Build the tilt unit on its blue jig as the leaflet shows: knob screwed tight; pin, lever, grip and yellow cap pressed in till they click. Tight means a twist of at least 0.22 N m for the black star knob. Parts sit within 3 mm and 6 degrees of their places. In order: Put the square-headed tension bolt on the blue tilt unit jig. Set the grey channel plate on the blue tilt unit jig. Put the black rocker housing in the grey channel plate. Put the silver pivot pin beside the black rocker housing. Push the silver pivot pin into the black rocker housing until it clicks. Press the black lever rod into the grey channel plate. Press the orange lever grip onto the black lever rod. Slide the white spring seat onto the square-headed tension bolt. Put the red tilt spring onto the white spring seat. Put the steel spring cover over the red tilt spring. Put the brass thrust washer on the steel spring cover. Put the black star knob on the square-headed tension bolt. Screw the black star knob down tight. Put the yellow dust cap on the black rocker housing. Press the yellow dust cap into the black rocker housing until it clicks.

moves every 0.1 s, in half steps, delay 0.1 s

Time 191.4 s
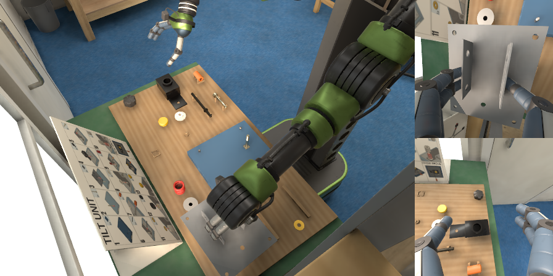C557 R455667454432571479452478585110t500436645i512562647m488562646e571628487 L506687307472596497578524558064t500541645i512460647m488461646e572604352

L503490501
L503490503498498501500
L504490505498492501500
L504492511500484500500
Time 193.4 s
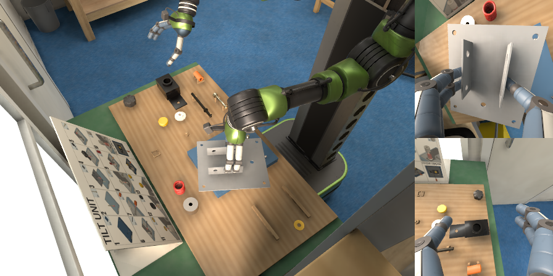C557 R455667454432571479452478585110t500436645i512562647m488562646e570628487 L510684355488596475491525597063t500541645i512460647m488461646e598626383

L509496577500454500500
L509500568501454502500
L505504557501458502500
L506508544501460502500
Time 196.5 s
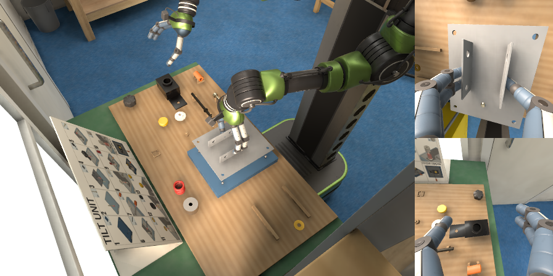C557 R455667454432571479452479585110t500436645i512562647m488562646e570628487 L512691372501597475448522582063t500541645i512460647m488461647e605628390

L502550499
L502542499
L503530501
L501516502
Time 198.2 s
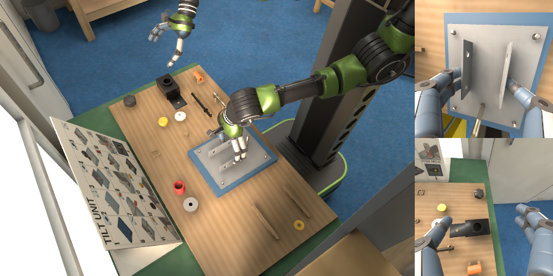C557 R455670454434572479451480585110t500436645i512562647m488562646e569628487 L512705372501597475448522582065t500542645i512459647m488460646e603627389

R500624500498498482500 L503480501t500503500i500497500m500497500
R502622499499498484500 L502460499t500507500i500492500m500492500
R503600501498498486500 L504440499499506503500t500507500i500492500m500491500
R503572501499498490500 L505432494495514506500i500495500m500494500
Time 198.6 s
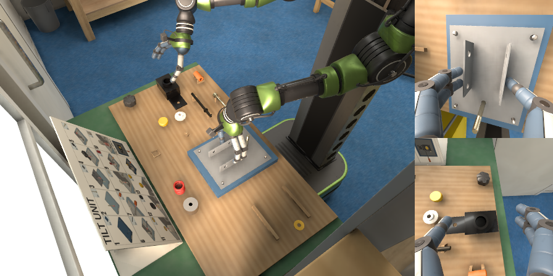C557 R455691453442579477448486584110t500436645i512562647m488562646e563629486 L512703372501597475448522582074t500546645i512455647m488456647e603627389

R503538501 L508436487492524509500
L512446477491532511500t500501501
R504502499499500498500 L515462468490538514500
L517478459490542516500
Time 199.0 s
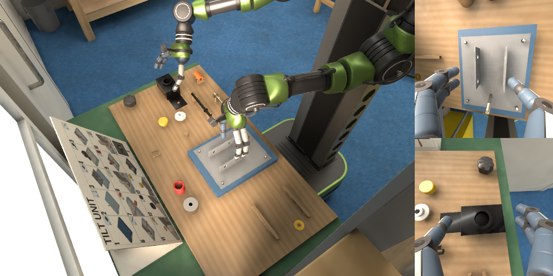C557 R455700454446581476447489584110t500436645i512562647m488562646e558629486 L512692370493596472457523587084t500551645i512450647m488450647e608628390

L517492455493542517500
L518502450493542517500
L519508448493542519500
L520512443493542519500
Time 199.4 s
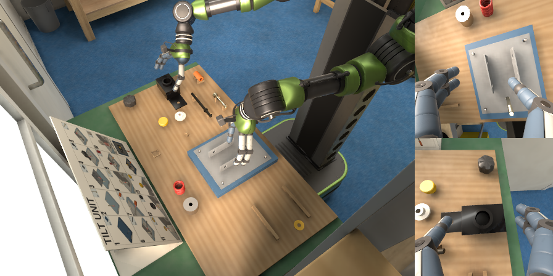C557 R455700453447581476447490584110t500436645i512562647m488562646e558629486 L515689362476593471478524595084t500551646i512450647m488450647e613629390

L521516445495542518500
L518518444497542518500
L517520447498542520500
L515522447500542519500
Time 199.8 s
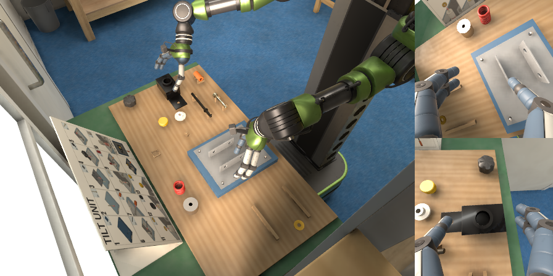C557 R455700453447581476447490584110t500436645i512562647m488562646e558629486 L518692353459588477500526597084t500551646i512450647m488450647e616629390

L515524449500544519500
L512526452502542518500
L510526459502540518500
L507524468503536516500
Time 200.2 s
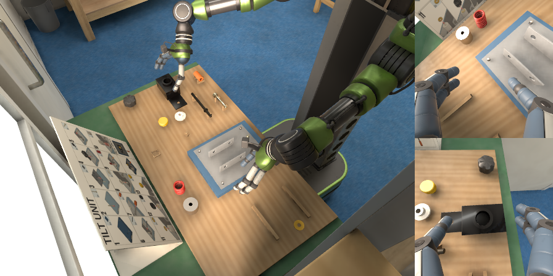C557 R455700453447581476447490584110t500436645i512562647m488562646e558629486 L520696344445583490522527594084t500551646i512450647m488450647e613628387

L505518482502530512500
L501514491503522510500
hold
hold
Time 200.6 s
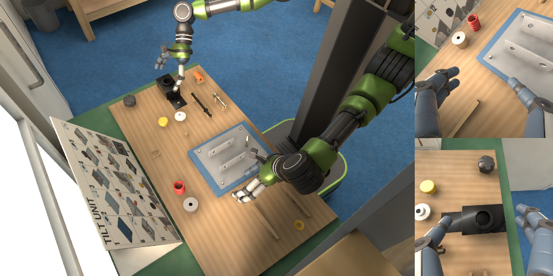C557 R455700453447581476447490584110t500436645i512562647m488562646e558629486 L520700340437578502538528588084t500551646i512450647m488450647e608627381

hold
hold
R501516502 Lt500493500i500508500m500508500
R499532503502498499500 Lt500489500i500512500m500512500
R499546503 Lt500489500i500512500m500512500
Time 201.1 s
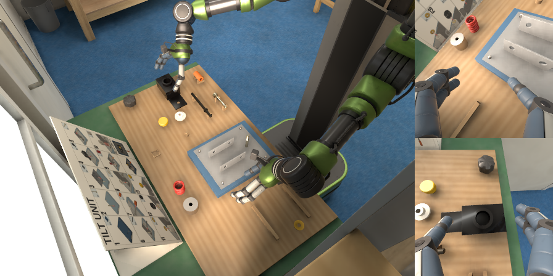C557 R455701453447581476447490584110t500436645i512562647m488562646e558629486 L520700340436577504539528588081t500550646i512452647m488452647e608627380

R501548502 Li500505500m500505500
R501540502 Lt500493499i500506499m500506499
R503528501 Lt500497500i500503500m500503500
R503514501 Lt500494499i500505500m500505500
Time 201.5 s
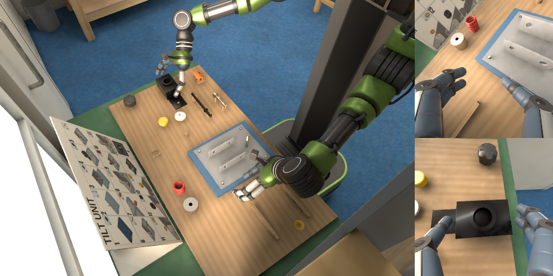C557 R455709454447582476446489583110t500436645i512562647m488562646e554629486 L520700340436577504539528588059t500538646i512463647m488463646e608627380

R503506501 Lt500484496i500512498m500512498
Lt500496500i500503500m500503500
Lt500504501i500497500m500498500
Lm500495501
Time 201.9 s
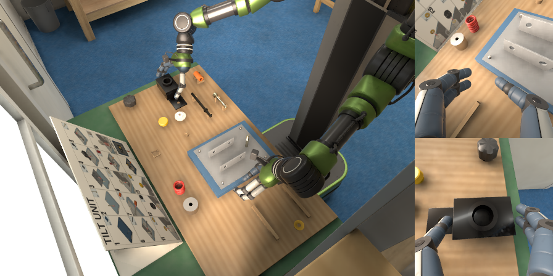C557 R455711454447582476446489583110t500436645i512562647m488562646e554628486 L520700340436577504539528588039t500527644i512472646m488471645e608627380

hold
Rt500506500i500495500m500494500 Lt500491500i500508500m500508500
Lt500488500i500511500m500512500
R502498499498502501500t500506500i500495500m500494500 Lt500488500i500511500m500512500
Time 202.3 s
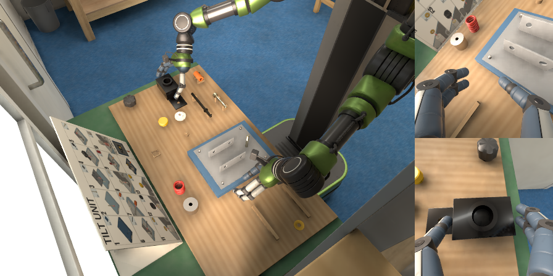C557 R455711454447582477446489583107t500437645i512561647m488561646e554628486 L520700340436577504539528588047t500532645i512468646m488468646e608627380

Rt500506500i500495500m500494500 Lt500489500i500511500m500512500
Rt500506500i500495500m500494500 Lt500495500i500509500m500505500
Rt500506500i500495500m500494500 Lt500496500i500504500m500505500
Rt500506500i500495500m500494500 Li500499500m500501500
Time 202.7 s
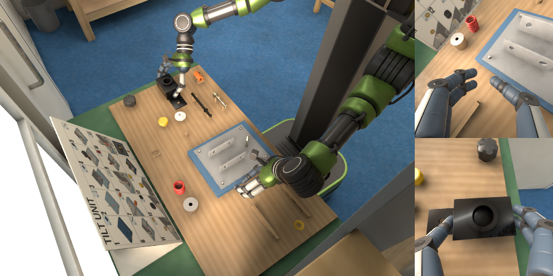C557 R455711454447581476447490584092t500445645i512555647m488553646e554628486 L520700340436577504539528588019t500518645i512482646m488482646e608627380

R501498502t500501500i500495500m500494500 Lt500493498i500503499m500505499
Rt500506501i500497501m500496501 Lt500499500i500501500m500501500
Rt500518500i500488500m500488500 Lt500495498i500505499m500505499
Rt500530497i500480499m500480499 Lt500502501i500501501m500499501
Rt500533496i500476499m500476498
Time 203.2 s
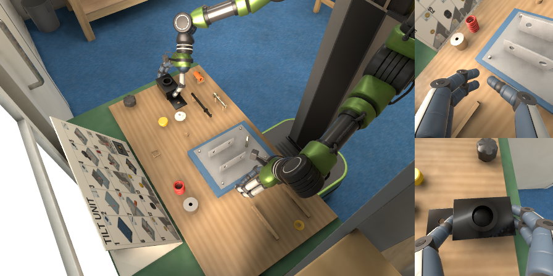C557 R455711454447581476447490584085t500448645i512551647m488550646e554628486 L520700340436577504539528588010t500513644i512485646m488487646e608627380

hold
R501496502500498500500m500476498
R501490502
R501478502500496500500
R503464497501492502500
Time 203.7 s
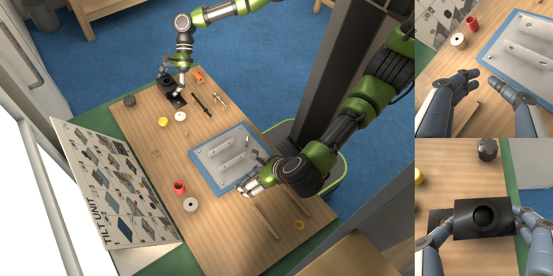C557 R455711454447582476446490584084t500449645i512551647m488550646e554628486 L520700340436577504539528588014t500516645i512485647m488485647e608627380

R510452491501482502500
R518444478500472500500
R530440461500464500500
R540444441500458500500
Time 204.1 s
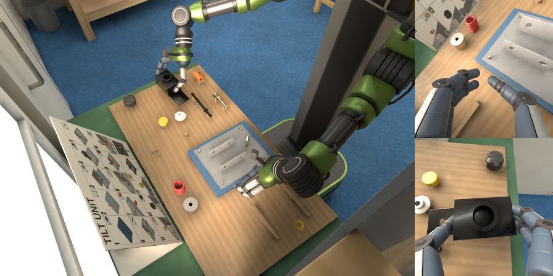C557 R456703451450581470437489577084t500449645i512551647m488550646e555629486 L520700340436577504539528588014t500516645i512485647m488485647e608627380

R548450426500454500500
R555454416500452500500
R561460407500452500500
R566464402500452500500
